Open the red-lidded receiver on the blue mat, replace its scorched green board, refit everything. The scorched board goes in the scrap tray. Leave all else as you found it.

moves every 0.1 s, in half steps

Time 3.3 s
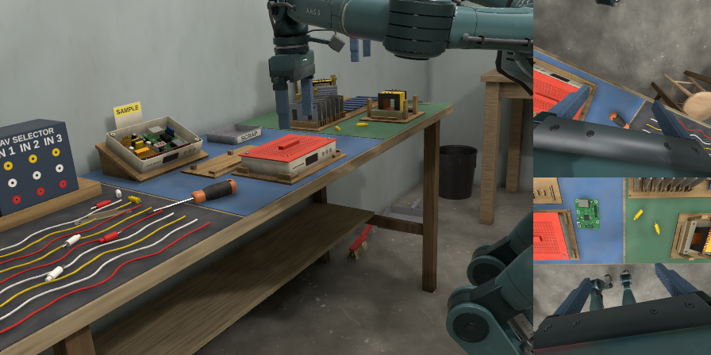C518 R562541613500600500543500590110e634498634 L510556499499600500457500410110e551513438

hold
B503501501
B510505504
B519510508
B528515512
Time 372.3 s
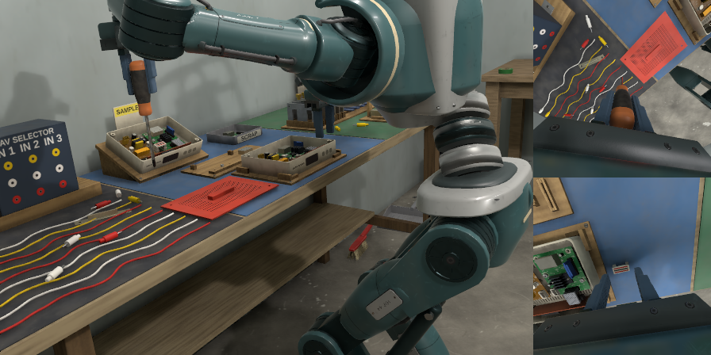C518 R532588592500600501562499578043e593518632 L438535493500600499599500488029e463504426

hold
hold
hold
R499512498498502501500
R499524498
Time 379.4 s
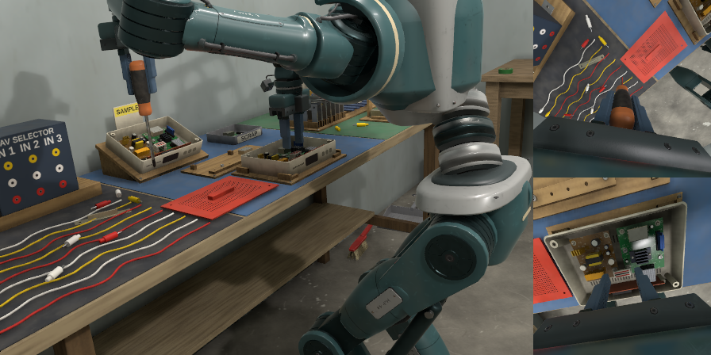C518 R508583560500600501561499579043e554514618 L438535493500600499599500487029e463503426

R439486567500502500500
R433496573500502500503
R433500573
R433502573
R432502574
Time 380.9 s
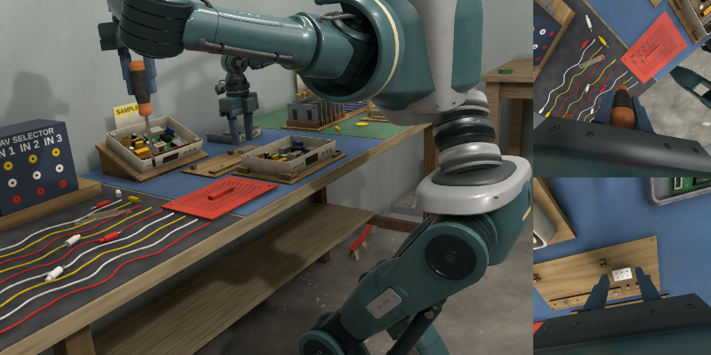C518 R476589595500600500562499578046e548522614 L438535493500600499599500487029e463503426

R499512498500502500500
R499524498
R500528500
R500524500
R500516500
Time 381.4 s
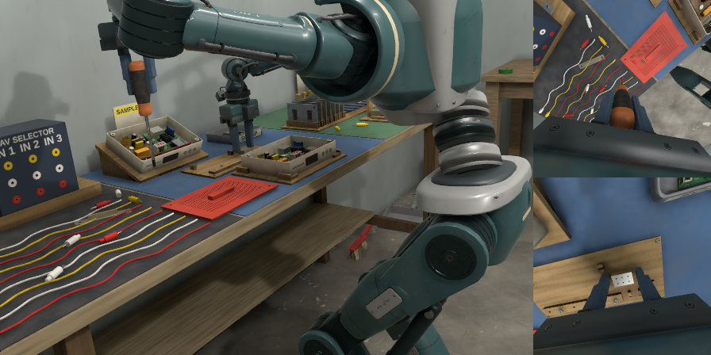C518 R476594595501600500563499578046e547525613 L438535493500600499599500487029e463503426

hold
hold
R500498500500500500497
hold
R500500500500500500497
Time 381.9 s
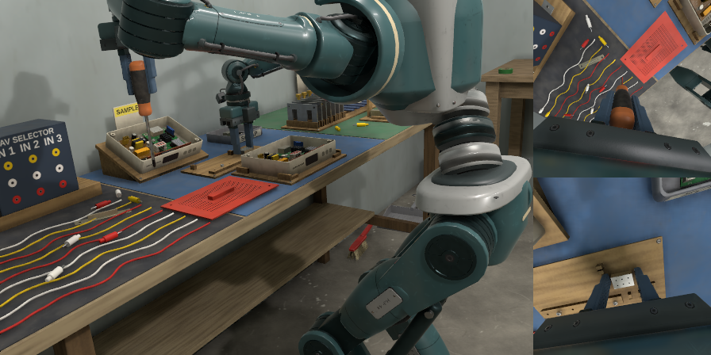C518 R476595595501600500563499578043e547525613 L438535493500600499599500487029e463503426

R500500500500500500497
R500500500500500500497
R500500500500500500497
R499500498500500500497
R501500497500500500497
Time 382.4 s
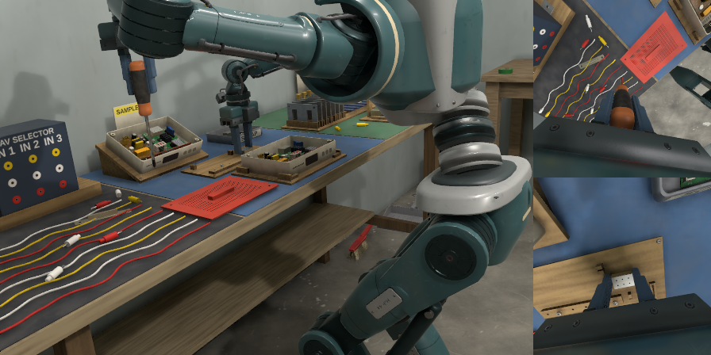C518 R476595595501600500563499578036e547525613 L438535493500600499599500487029e463503426

R502500499500500500497
hold
R498500501500500500497
R500500500500500500497
R500500500500500500497
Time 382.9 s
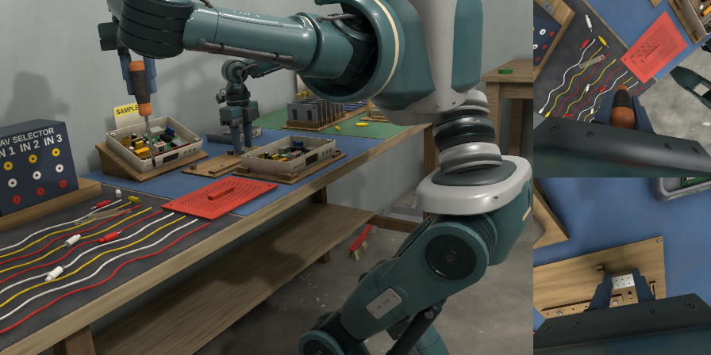C518 R476595595501600500563499578035e547525613 L438535493500600499599500487029e463503426

R500500500500500500497
R500500500500500500497
R500498500500500500497
R500486500500500500497
R500470500500500500497
R503446498500500500497
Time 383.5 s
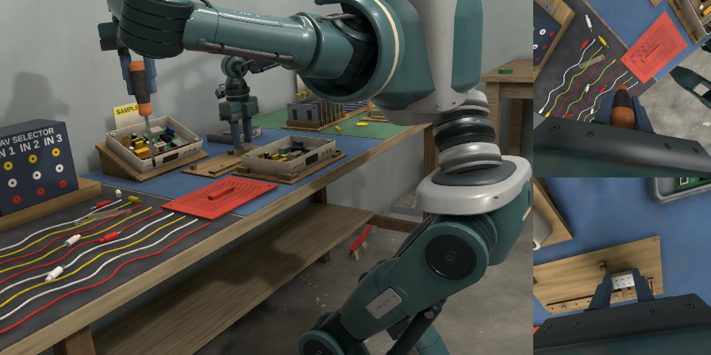C518 R476592595501600500563499578035e547524613 L438535493500600499599500487029e463503426

R510432493500500500497
R536446474500500500497
R564472455500500500497e537470526
R579488445500500500497
R580496444499500498497
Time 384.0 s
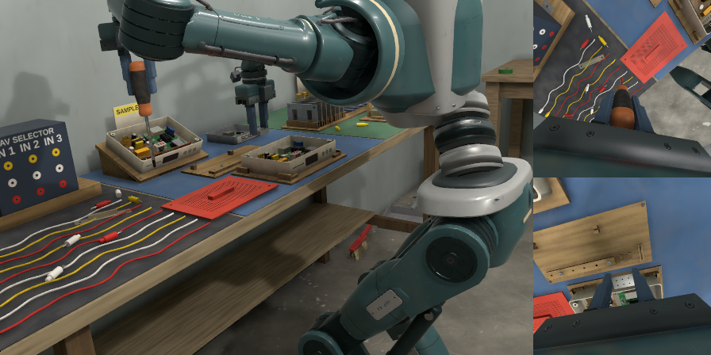C518 R490580585500600501563499578035e555515619 L438535493500600499599500487029e463504426

R577502446499500498497
R569508452499500498497
R544520468499498498497
R520528487499498498497
R507520496500500500497
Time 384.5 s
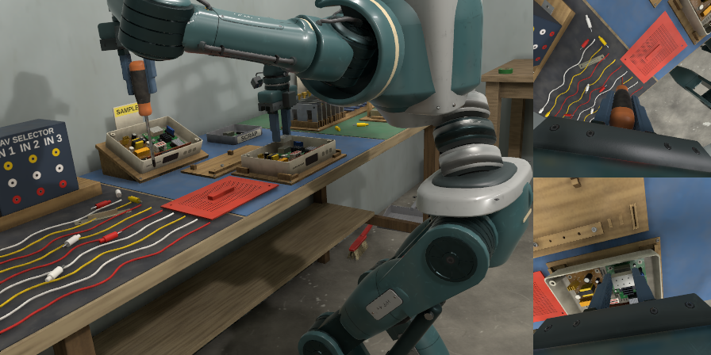C518 R503584576501600501562499579035e560516622 L438535493500600499599500487029e463504426

R502506499500502500497
R500500500499500498497
R498500501499500498497
R499500498500500500497
R499500498501500502497
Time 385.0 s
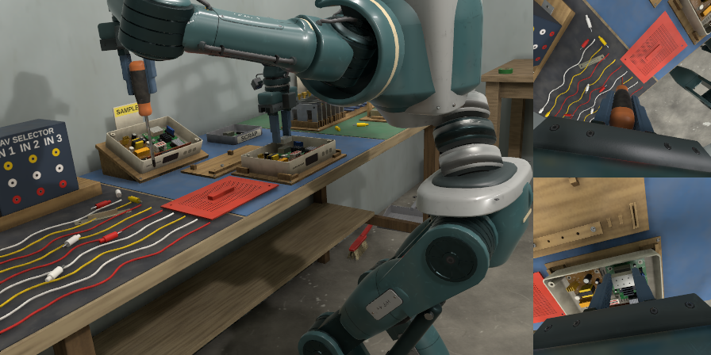C518 R502585576501600501562499578035e560517622 L438535493500600499599500487029e463504426

R500500500500500500497
R501502502500500500500
R499510503500500500497
R499516503498500501500
R498518501
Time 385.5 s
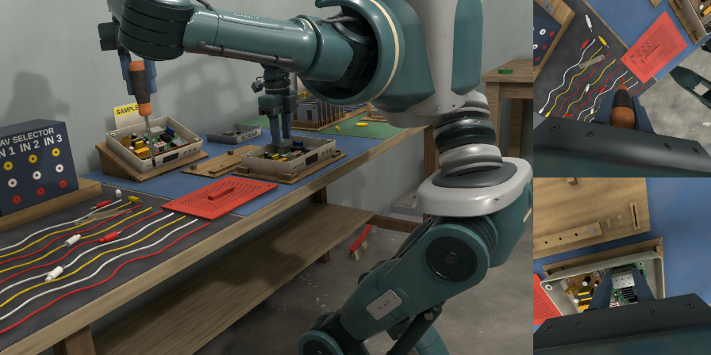C518 R502587576500600500562500578035e560518622 L438535493500600499599500487029e463504426

R500518500
R500518500
R500518500
hold
R500502500
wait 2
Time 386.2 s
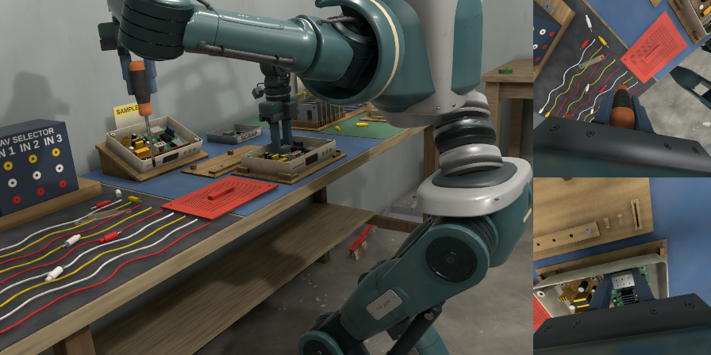C518 R502591577500600500562500578035e560520622 L438535493500600499599500487029e463504426

R500502500500500500512
hold
hold
hold
hold
hold
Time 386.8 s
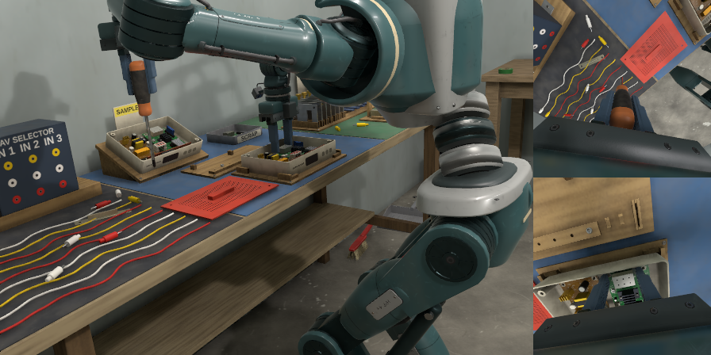C518 R502591576500600500562500578047e560520622 L438535493500600499599500487029e463504426

R501480502
R500456500501500502504
R490438485502500503500e493460493
R482436469505502504511
R469458446508504509500
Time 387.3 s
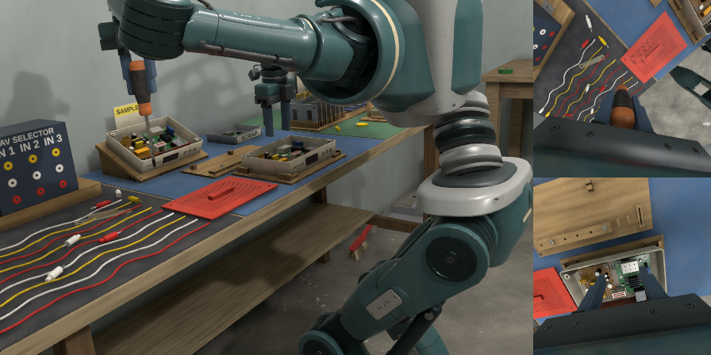C518 R499578572497600503563500578058e558513621 L438535493500600499599500487029e463504426

R458488427513506513509
R451500420514508514500
R451500420512508514509
R454500420512506514500
R454500420513506516507
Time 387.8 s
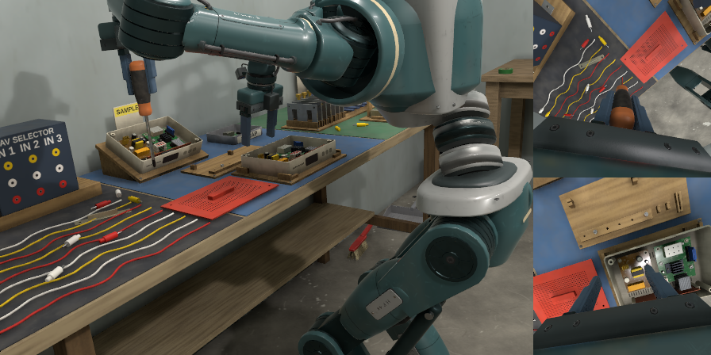C518 R487577549485597516568498573080e539510604 L438535493500600499599500487029e463504426

R456500423513506516500
R460500433511506512503
R470500448508504509500
R479498466506502506500
R489498483
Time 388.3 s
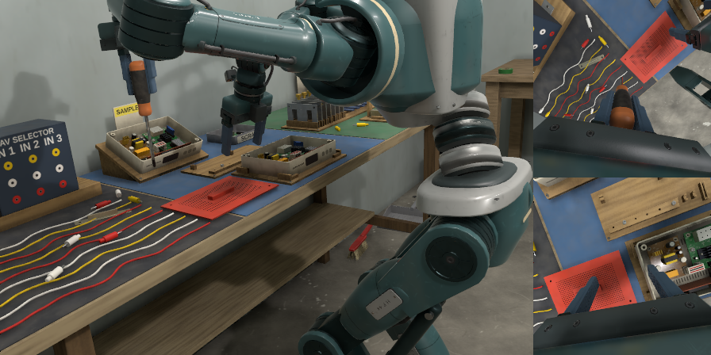C518 R478577535477594525572498570086e528509585 L438535493500600499599500487029e463504426

R497500495501500502500
hold
hold
B500501501
B500505508
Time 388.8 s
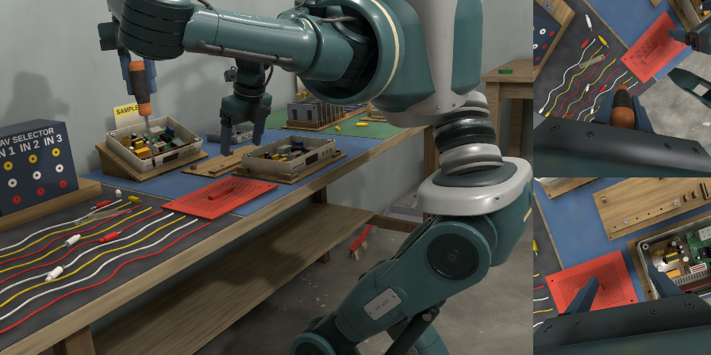C518 R478577534477594526571499570086e527509584 L438535493500600499599500488029e463504426

B501513520
B501521531
R499500498500500500500 B501525536
B501523534
B501516525
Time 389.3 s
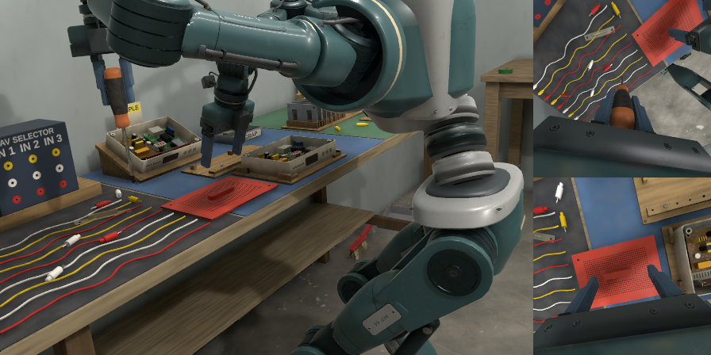C518 R468577514474594522563499578086e512509571 L433536467500600499600500499029e465504407

R501500502 B501507511
hold
hold
hold
hold
hold
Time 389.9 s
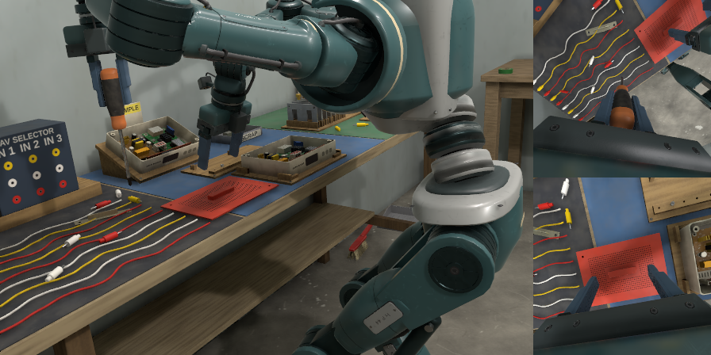C518 R467577513474594522562499578086e510509569 L433535466500600499600500500029e466504403

hold
R499518498
R498538497
R496550498498500501500
R497552499
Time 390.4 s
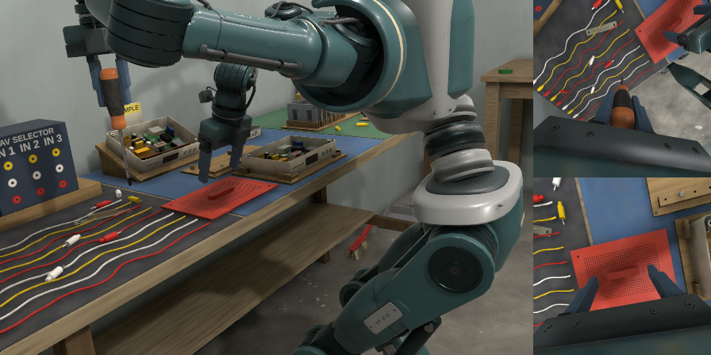C518 R466586512473594522562500578086e509513568 L433535466500600499600500500029e465504403

R499546498
R499538498
R499530498
R502524499
R501514502
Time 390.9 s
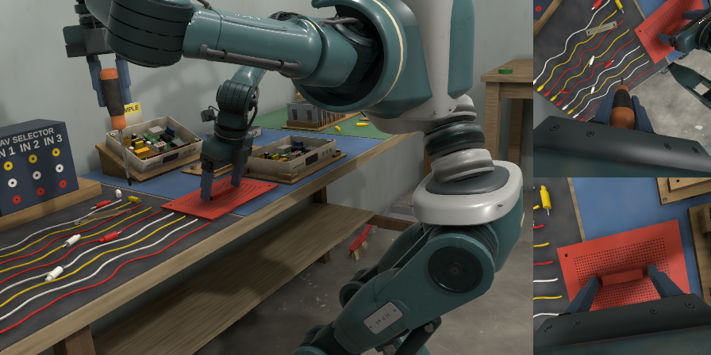C518 R466595512473594522562500578086e508518566 L433535466500600499600500500029e465504403

hold
R500500500
R502500499500500500493
hold
R500500500500500500493
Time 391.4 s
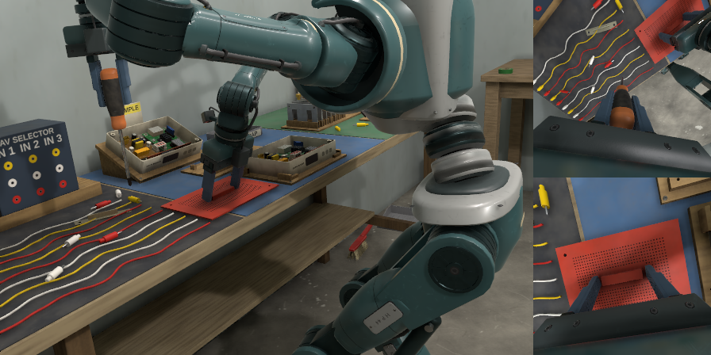C518 R466595512473594522562500578075e508518566 L433535466500600499600500500029e465504403

hold
R500500500500500500493
hold
R500500500500500500493
hold
R500500500500500500493
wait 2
R500482500
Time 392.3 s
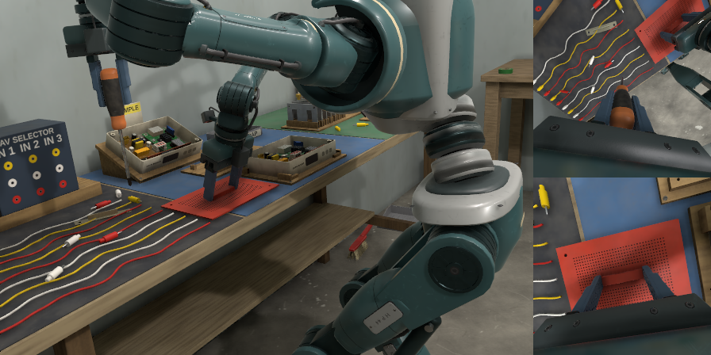C518 R466595512473594522562500578069e508518566 L433535466500600499600500500029e465504403

R500462500
R499434503
R502416511
R516432542500496500500
R531462578500492500500
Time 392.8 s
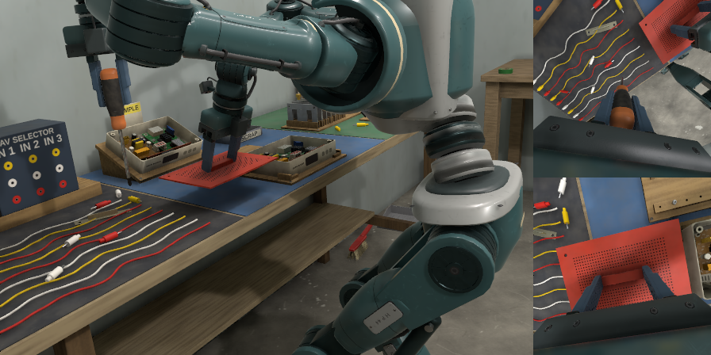C518 R468578516473594521561500579069e511509572 L433535466500600499600500500029e465504403

R538484597502490499500
R540494600502490499500
R539498599502490499500
R538500593502492499500
R528500570503494501500
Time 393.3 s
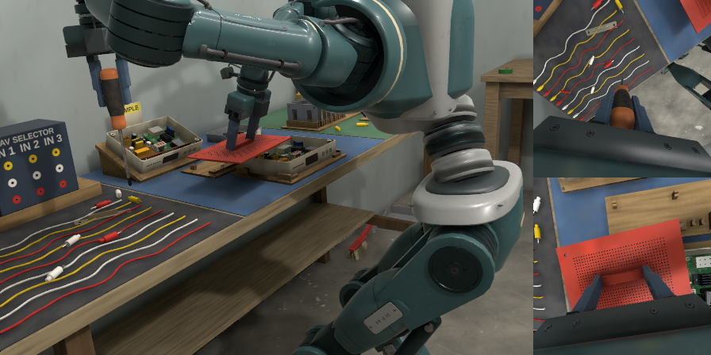C518 R478576543471594519553499585069e526505598 L433535466500600499600500500029e465504403

R519500547503496501500
R511500524502498499500
hold
hold
hold
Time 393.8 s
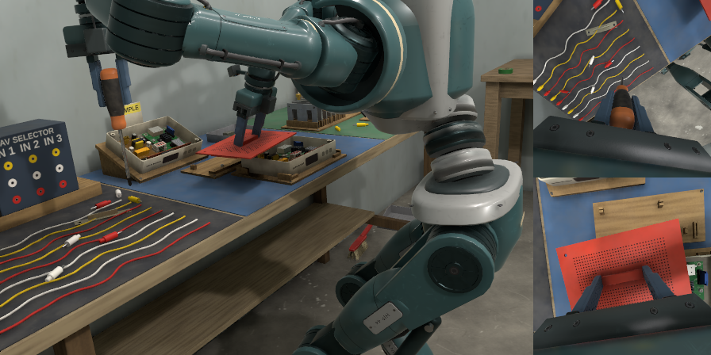C518 R481576549471594520551498586069e531505603 L433535466500600499600500500029e466504403

B500497496
B499491486
B498483474
B498477465
B498475463
